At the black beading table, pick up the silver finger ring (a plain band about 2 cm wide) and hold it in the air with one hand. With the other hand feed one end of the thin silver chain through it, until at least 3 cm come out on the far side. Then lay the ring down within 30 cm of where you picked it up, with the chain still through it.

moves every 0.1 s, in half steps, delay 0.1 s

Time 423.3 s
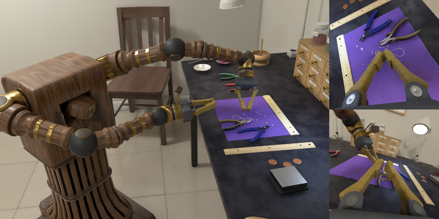C530 R537647514598488515515500401004e421647463 L570663522491570430401500512000e499606559

L489516470500502500500
L490514478
L491514489
L491512498
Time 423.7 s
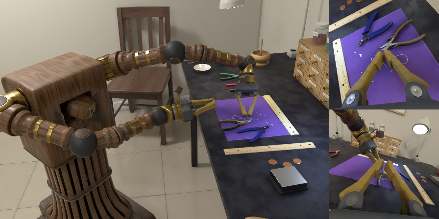C530 R537647514598488515515500401004e421647463 L569666516490571430401499513000e499608556

L492510501
hold
L492504503
L492500503500500500520
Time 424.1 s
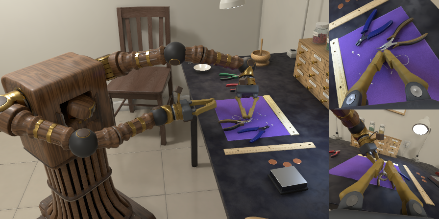C530 R537647514598488515515500401004e421647463 L569668516490570430401499514000e499609556

hold
L490498505
hold
L493500505
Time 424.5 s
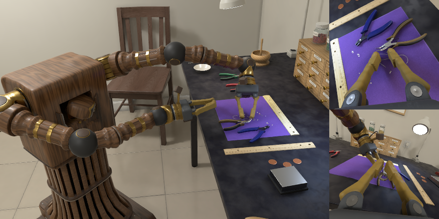C530 R537647514598488515515500401004e421647463 L569668516490570430401499514019e499609556

R496496502 L493496505
L492492503
hold
L492494501
hold
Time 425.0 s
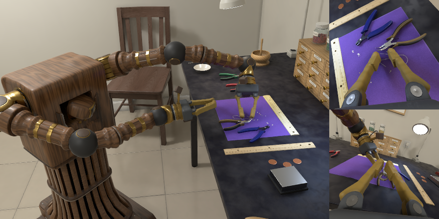C530 R537647514598488515515500401004e421647463 L569667516490571430401499514020e499609556

L493498502498500499493
hold
hold
hold
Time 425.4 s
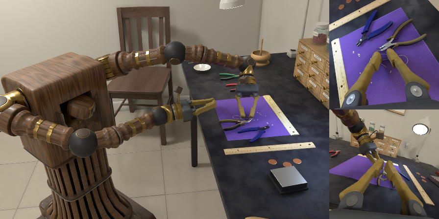C530 R537647514598488515515500401004e421647463 L570667516490570430401500514013e499609557

hold
L492502501
L490506502
L490508502
hold
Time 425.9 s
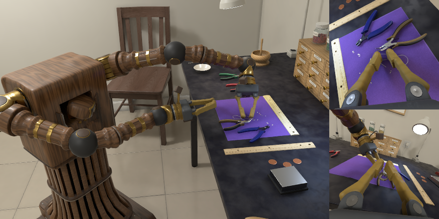C530 R537647514598488515515500401004e421647463 L569668516490570429401500514013e499609557

hold
L492502501503500500494
L492502501503500500494
L492502501500500500494
hold
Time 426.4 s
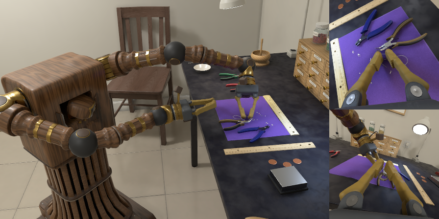C530 R537647514598488515515500401004e421647463 L569668516490571430401500514004e499609556

L493502502500500500495
hold
hold
hold
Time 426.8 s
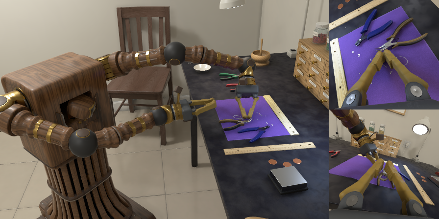C530 R537647514598488515515500401004e421647463 L569668516490570430401500514000e499610556

hold
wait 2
L490498502
L490494502
L492488503
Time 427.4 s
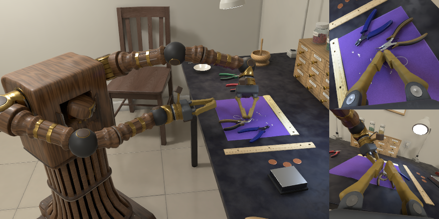C530 R537647514598488515515500401004e421647463 L569668516490571430401500514000e499610556

L493480502
L493472502
L490468502
L490468502
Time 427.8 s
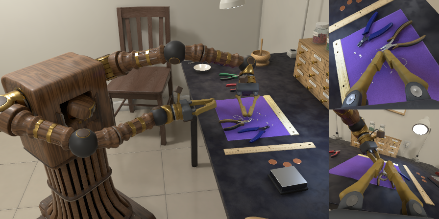C530 R537647514598488515515500401004e421647463 L570665516490571430401500514000e499608557

L490472502
L493478502
L493484502
hold
